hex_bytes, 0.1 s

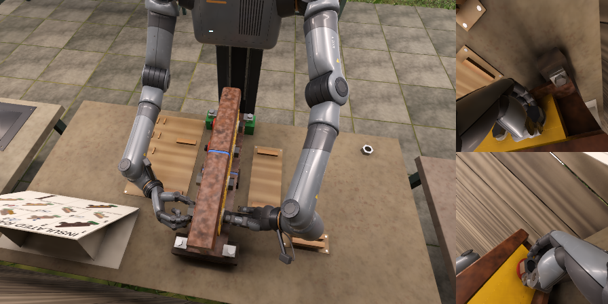R -119 680 202, 99 0 -17, -17 -16 -97, 31, tips 17 23 123, 26 70 125, 6 71 125, -13 40 66. L 1 682 181, -99 1 15, -5 -96 -26, 31, tips 17 -21 123, 26 -69 124, 6 -68 125, -13 -41 66. Base. Camera 795, 0 86 51, 100 0 0

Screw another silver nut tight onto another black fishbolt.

7FE80480A81B80A92BD708008008008008008008008008008008017F380D8057F57ED7FE966D877F880A80C800800800800800800800800800800800800
